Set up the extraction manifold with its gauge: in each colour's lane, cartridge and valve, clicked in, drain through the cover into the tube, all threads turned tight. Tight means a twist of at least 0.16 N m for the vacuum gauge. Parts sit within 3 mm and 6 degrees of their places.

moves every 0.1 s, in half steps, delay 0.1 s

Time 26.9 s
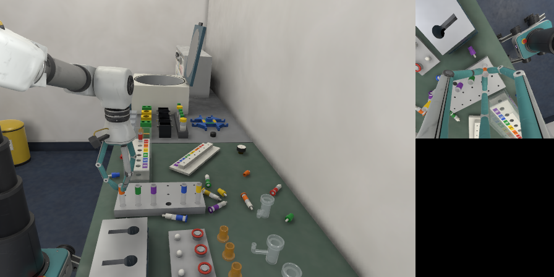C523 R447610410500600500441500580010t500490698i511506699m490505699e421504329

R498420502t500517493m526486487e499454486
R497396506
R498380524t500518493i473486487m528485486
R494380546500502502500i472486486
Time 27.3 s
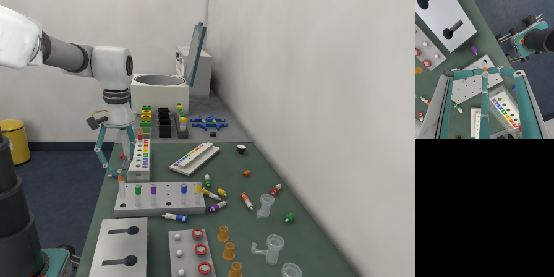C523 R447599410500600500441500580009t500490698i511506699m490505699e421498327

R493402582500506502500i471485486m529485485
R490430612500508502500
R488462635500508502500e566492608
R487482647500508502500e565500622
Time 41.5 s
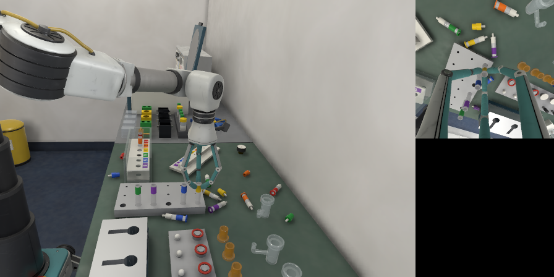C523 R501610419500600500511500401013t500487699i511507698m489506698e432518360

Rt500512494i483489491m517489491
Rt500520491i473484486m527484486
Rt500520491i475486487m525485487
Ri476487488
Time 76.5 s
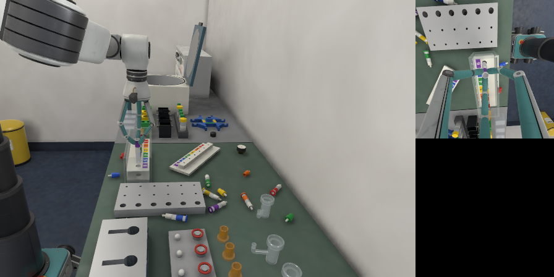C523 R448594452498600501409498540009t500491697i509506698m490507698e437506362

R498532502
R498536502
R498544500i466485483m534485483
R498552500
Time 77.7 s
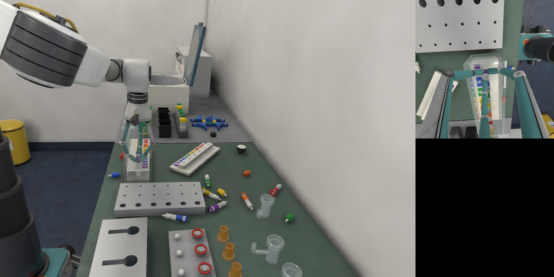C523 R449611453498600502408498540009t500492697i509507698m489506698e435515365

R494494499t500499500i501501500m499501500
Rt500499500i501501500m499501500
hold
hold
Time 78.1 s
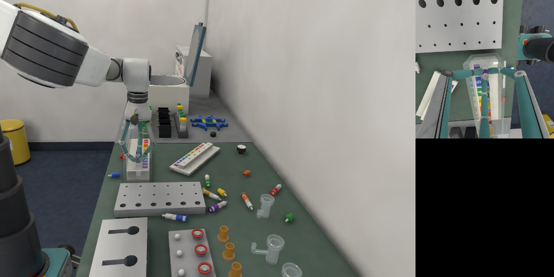C523 R448610452498600501408497540014t500489697i511508698m486507699e435514364

R498480502t500500499i500501500
R498464502m501500499e507476495
R496456504498500498500
R493462505498500496500
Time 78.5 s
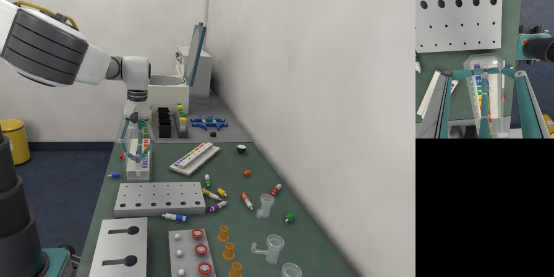C523 R448608452498600501409498540015t500489697i511509698m486507699e435513364

R491476507t500500501i501500500m501500500
R495486506498500498500t500497502i502500501m499501501
Rt500495502i503500501
Rt500498502i500498501m500500501
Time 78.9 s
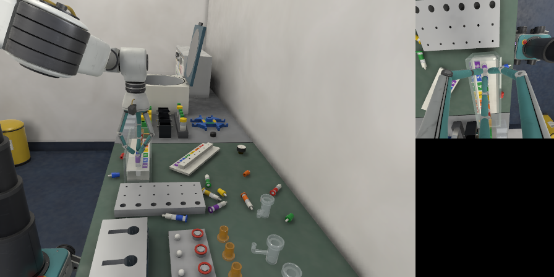C523 R448603453500600501409500540015t500488698i512509699m487507698e436510364

Rt500502501i497497500m503499500
Ri496497500m503498501
Rt500504500i496498500m504498500
Rt500503500m504498500
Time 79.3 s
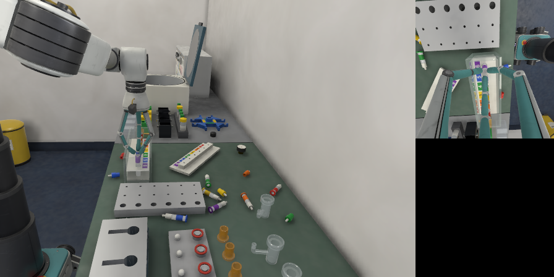C523 R448603453500600500409500540014t500487699i511507699m488507699e437510364

Rt500509497i489494496m511494496
Rt500501500i499499500m501499500
Ri502501501
hold
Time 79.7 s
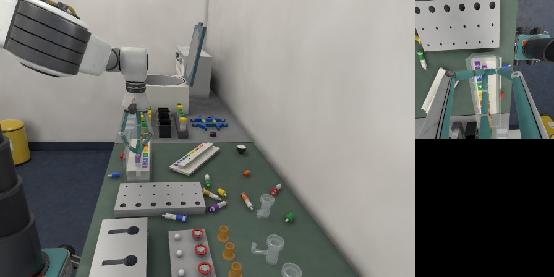C523 R448603453500600500408500540000t500493698i505503698m494503698e437510364

hold
R498506502
R498514502
R498522500
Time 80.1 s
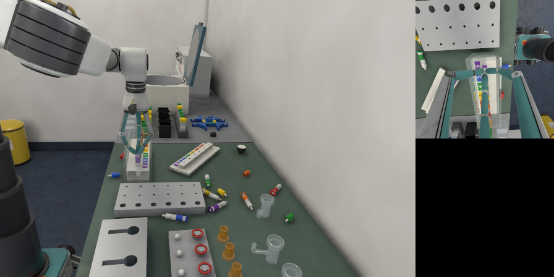C523 R448603453500600500408500540005t500491699i508505699m492504699e437510364

R498522500
R498522498
R496528498
Rm501501501
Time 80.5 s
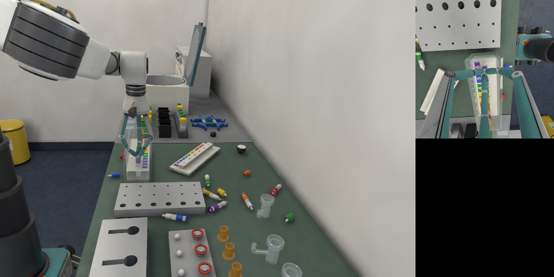C523 R448606453500600500408500540005t500491699i507504698m492504699e436511365

R496522498i500500501m501500500
Rt500506498i492496498m508496497
Rt500513495i484491494m516491493
Rt500518493i477487490m524487489
Rt500521491i474485487m528485486
Ri472484486m529484485
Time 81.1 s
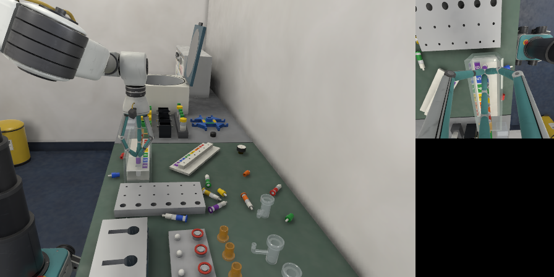C523 R448606453500600501408500540004t500493698i507504698m492504698e436512365

R496518498i473484487m528484486
R496504498t500514494i481489491m520489491
R496488498t500500499i496498498m505498498
R498474500t500490501i507504501m494504501
R498464502t500489502i509506502m492506502
R498468502m491506502
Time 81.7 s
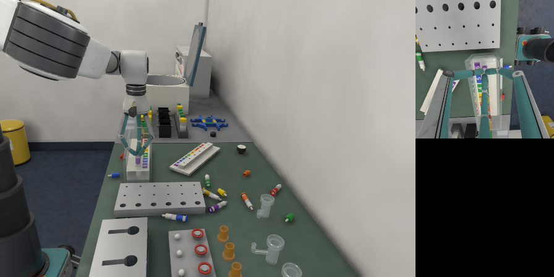C523 R448604453500600500409500540010t500487698i509505698m490505698e436511364

hold
Rm499500500
hold
hold
hold
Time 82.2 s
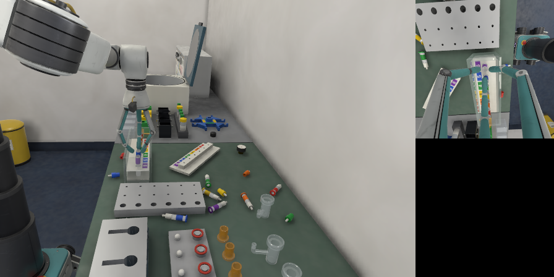C523 R448601453500600500408500540024t500482700i516509700m484509700e437509364

hold
R498482502t500495500i504502500m496503500
R498462502t500489500i509505500m491506500
R498436502t500485500i513508500m487508500
R496418502t500488500i511507500m489506500
R498400502i507504500m493504500e509444487
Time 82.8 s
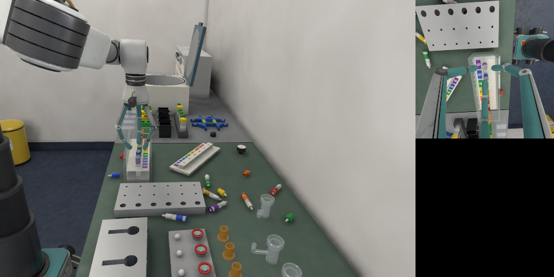C523 R448597453500600500409500540040t500473700i522513700m478513700e437507363

R496392502e511436493
R498394502
R496406502
R498424502
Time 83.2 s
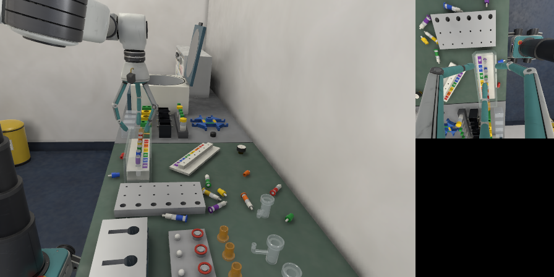C523 R448578452500600500409500540060t500464700i531518700m469518700e439497362

R498444502
R498468502
R498484502
hold
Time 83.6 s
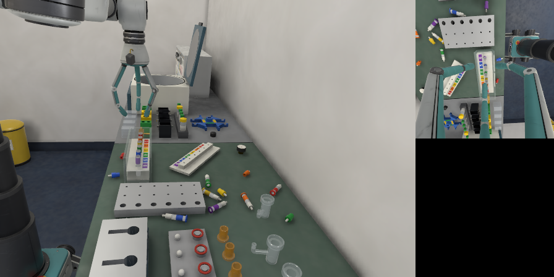C523 R448568452500600500408500540060t500464700i531518700m469518700e439491362

hold
hold
hold
B499499504
B498498512
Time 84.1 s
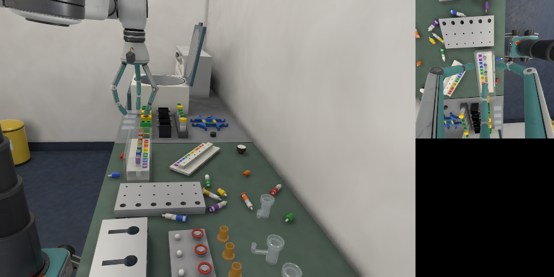C523 R448567452500600500408500540060t500464700i531518700m469518700e439491362

B497497522
B496495531
B495494539
B494492547
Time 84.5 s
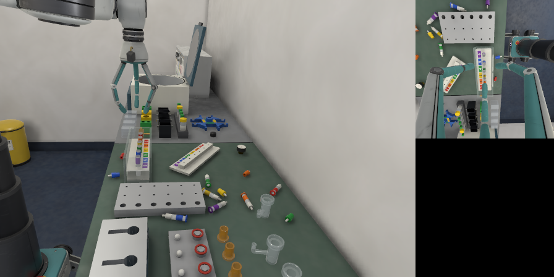C523 R446567458500600500406500535060t500464700i531518700m469518700e443491366

B493491554
B491490561
B491490567
B490489572
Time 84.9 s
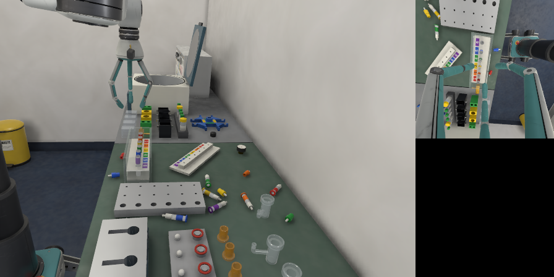C523 R440567469500600500402500522060t500464700i531518700m469518700e450491380

B490488576
B489487579
B489486582
B489486583
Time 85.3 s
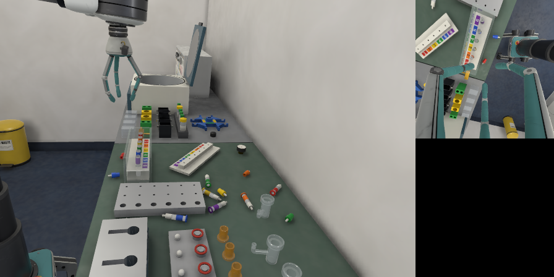C523 R425567487500600500400500497060t500464700i531518700m469518700e456491401

B489486583
B489487582
B490487580
B490488578
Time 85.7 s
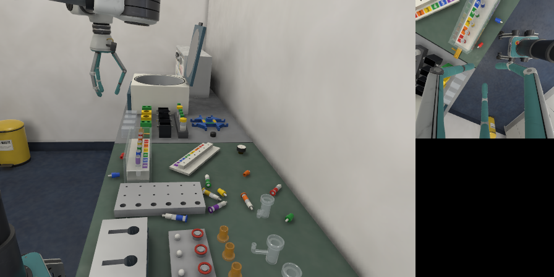C523 R408567499500600500403500476060t500464700i531518700m469518700e457491425

B490488574
B491489569
B492489563
B492491557
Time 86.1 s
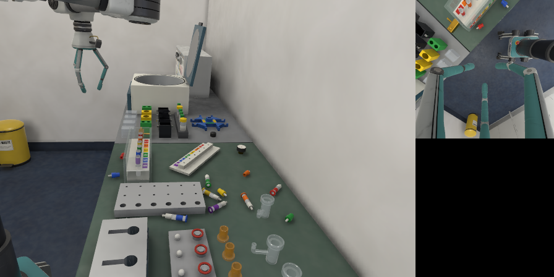C523 R386567509500600500412500452060t500464700i531518700m469518700e453491446

B493492550
B494493543
B495494535
B496496526
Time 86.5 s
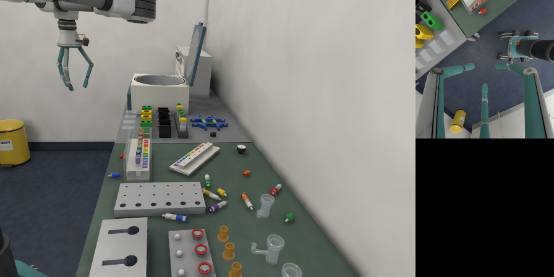C523 R372567512500600500421500439060t500464700i531518700m469518700e447491460

B498498516
B499499508
B499497508
B498493518
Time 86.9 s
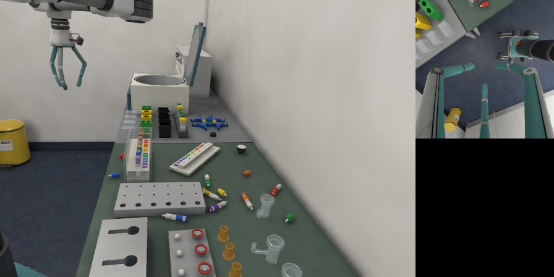C523 R367567512500600500424500435060t500464700i531518700m469518700e445491465

B497486532
B495480546
B494475558
B494472567
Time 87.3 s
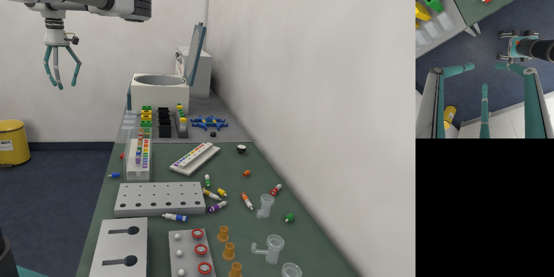C523 R362567512500600500429500430060t500464700i531518700m469518700e444491471

B494471572
B493471573
B493471571
B494473566
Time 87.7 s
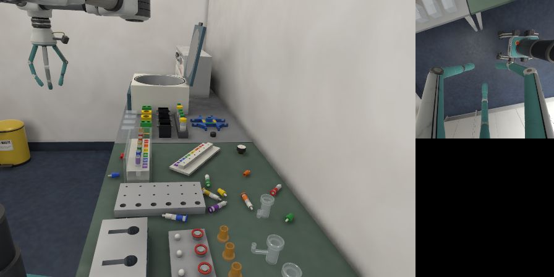C523 R351567510500600500444500417060t500464700i531518700m469518700e438491487

B495477557
B496482545
B497488532
B498494517
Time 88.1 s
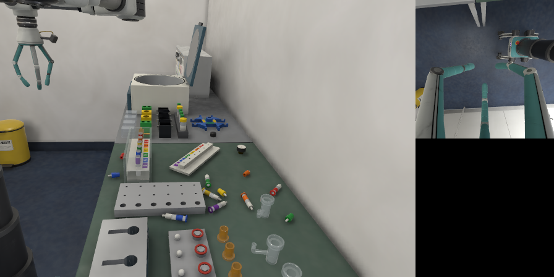C523 R341567505500600500462500408060t500464700i531518700m469518700e431491498

hold
hold
hold
hold
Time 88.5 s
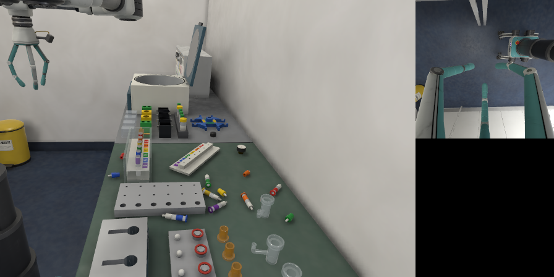C523 R338567504500600500464500407060t500464700i531518700m469518700e429491500

hold
hold
R500502498e504512498
R498514498e502536498
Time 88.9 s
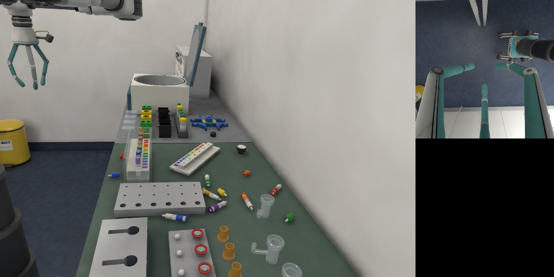C523 R338567504500600500464500407060t500464700i531518700m469518700e429491500

R498530498e504564496
R498548498e502584496
R498560498e503592494
R498562496e503588494
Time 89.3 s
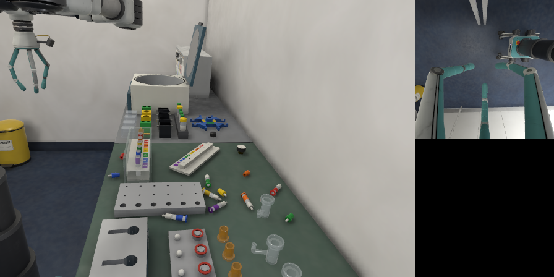C523 R338571504500600500464500407060t500464700i531518700m469518700e430499500

R498552498e502574496
R498550498e502568498
R498550498e502568498
R498548496e502568498
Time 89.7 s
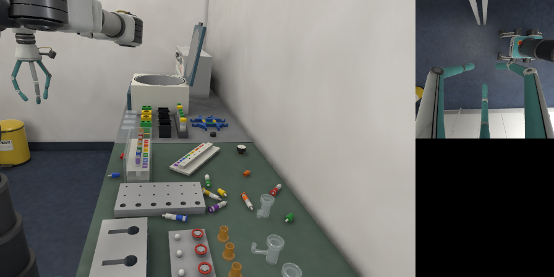C523 R338582504500600500464500407060t500464700i531518700m469518700e429513499

R498546498e502566498
R498544498e502566498
R498540498e500566500
R498528498e500558500
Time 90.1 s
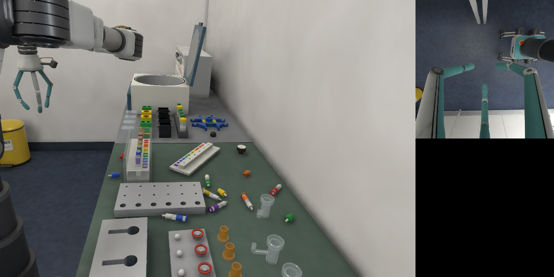C523 R338591504500600500464500407060t500464700i531518700m469518700e429525499

Re500538500
hold
hold
hold
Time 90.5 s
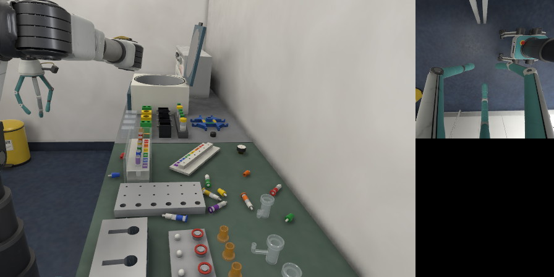C523 R338595504500600500464500407060t500464700i531518700m469518700e429533499

hold
R510490499500506500500
R526482498500516500500
R556484503500534500500
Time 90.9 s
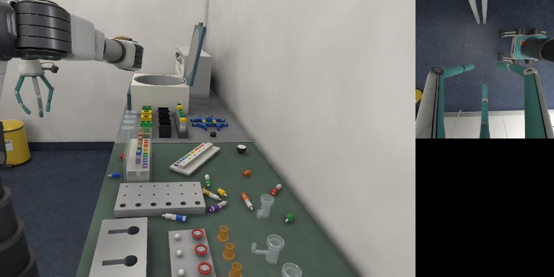C523 R339594504500600500464500407060t500464700i531518700m469518700e429533499

R586492506500550500500
R614500510500568500500
R635504512500580500500
R648506511500586498500
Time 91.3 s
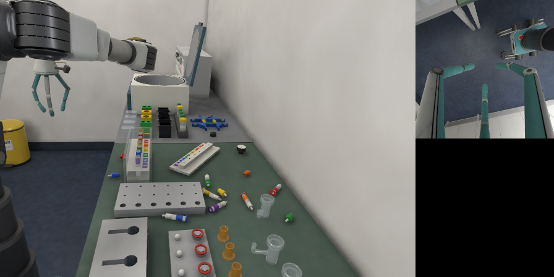C523 R355593506499600500436500424060t500464700i531518700m469518700e442532495

R652504512500590498500
R652504512500590498500
R651504514500590498500
R652504512500590500500
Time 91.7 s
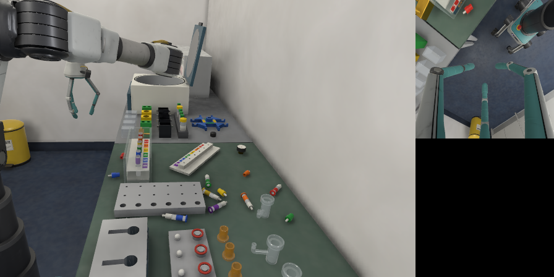C523 R378594508500600500408500461060t500464700i531518700m469518700e465532483

R650504512500590500500
R652504512500590498500e596464396
R651504514498590498500e586456397
R651502514498590498500
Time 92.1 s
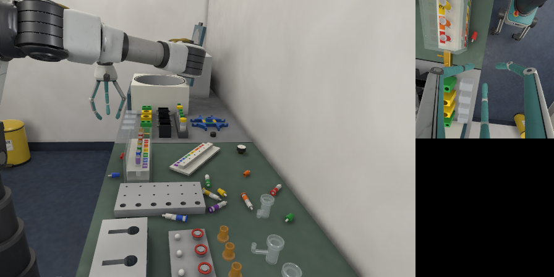C523 R408595511500600500402500522060t500464700i531518700m469518700e484527465

R651502514500590500500
R652502512500590500500
R652504512500590498500
R652504512500590498500
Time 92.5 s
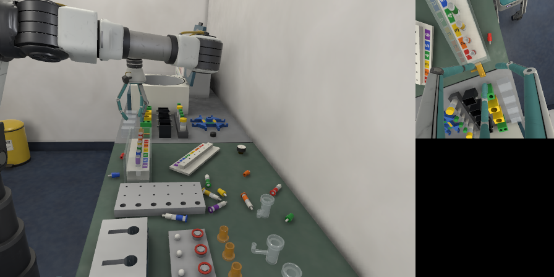C523 R435596514499600500428500569060t500464700i531518700m469518700e496520448

R651504514500590498500
R651502514500590498500
R652502512500590498500
R651502514502590498500
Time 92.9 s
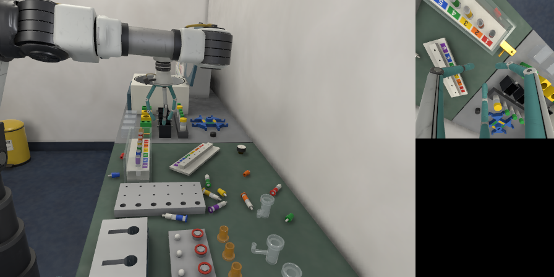C523 R462597516500600499475501597060t500464700i531518700m469518700e502515436

R654504512502590498500
R652502512502590498500
R652502512500590498500
R651502514500590498500
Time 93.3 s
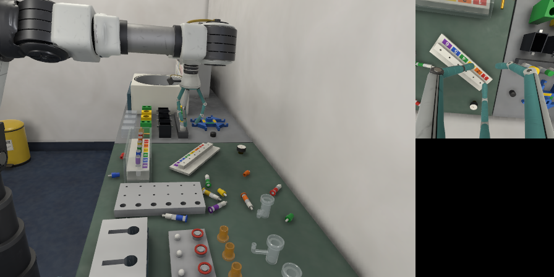C523 R485598519499600500522500597060t500464700i531518700m469518700e503511429

R651504514500590498500
R651504514500590498500
R652504512500588498500
R648504511502588498500
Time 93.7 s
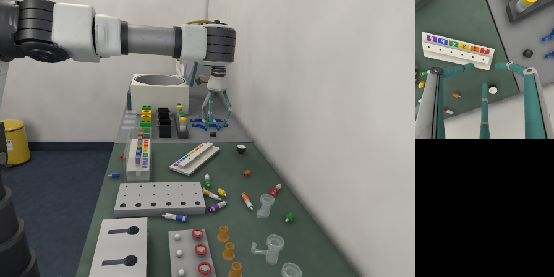C523 R516599522499600499575501566060t500464700i531518700m469518700e503512430

R640510509502584498500
R618526507500572498500e474532570
R590544506500554498500
R556560505500534496500
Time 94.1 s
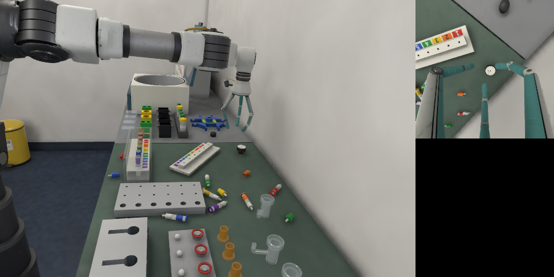C523 R537602524499600500596501528060t500464700i531518700m469518700e500517439

R530570501500518496500
R512568497500508496500
R502558496
R496536496
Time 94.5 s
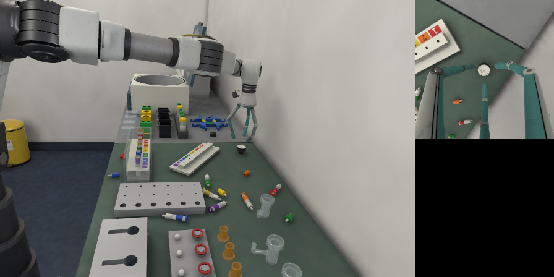C523 R546615525500600499599501512060t500464700i531518700m469518700e497522447

hold
hold
hold
hold
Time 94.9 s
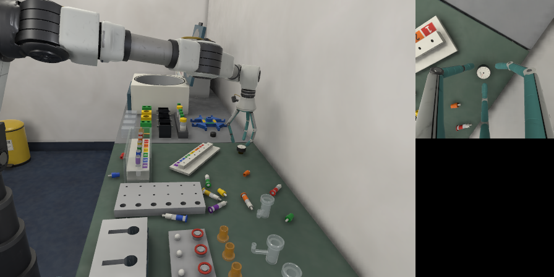C523 R546619525500600500599500512060t500464700i531518700m469518700e496524448

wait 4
R494494495
hold
hold
hold
R497506490
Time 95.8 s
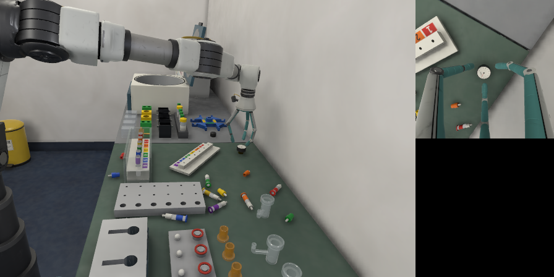C523 R545618525500600500599500512060t500464700i531518700m469518700e496523448

R497516484
R500524482502502500500
R499526484
R499526490
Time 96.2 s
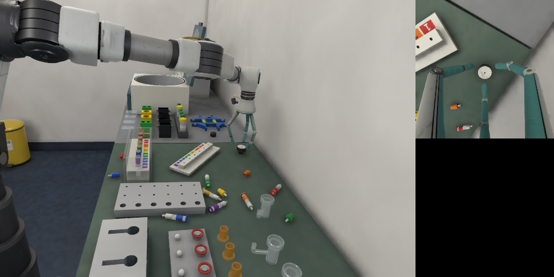C523 R546621523500600500599500512060t500464700i531518700m469518700e497524446

R497522492500500500500
R496514496
hold
hold
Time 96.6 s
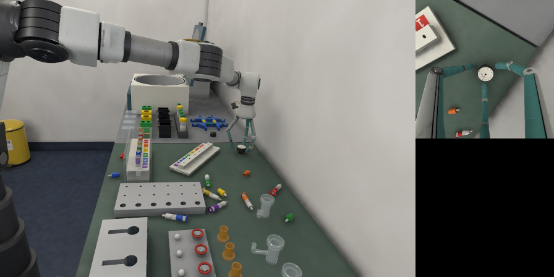C523 R546625522500600500599500511060t500464700i531518700m469518700e496525447

Rt500503500i497498500m503498500
Rt500509500i492496500m507496500
Rt500513500i489494500m511494500
Rt500502500i498499500m501499500
